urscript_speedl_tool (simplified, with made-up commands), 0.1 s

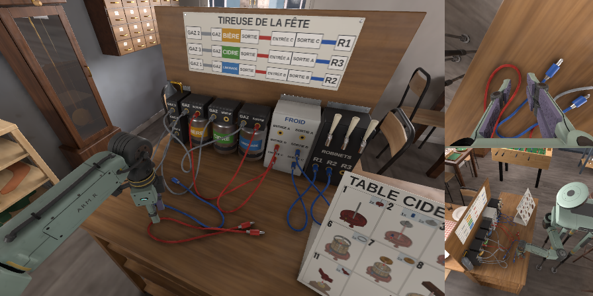R -202 515 329, 0 100 0, -22 0 97, 30. Base. Camera 563, 0 63 78, 100 0 0

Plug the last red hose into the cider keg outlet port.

speedl(in_tool([-0.170, -0.059, -0.098, 0.03, -0.09, 0.08]), a=5)
rq_move(191)
set_base([0.000, 0.000, 0.00])
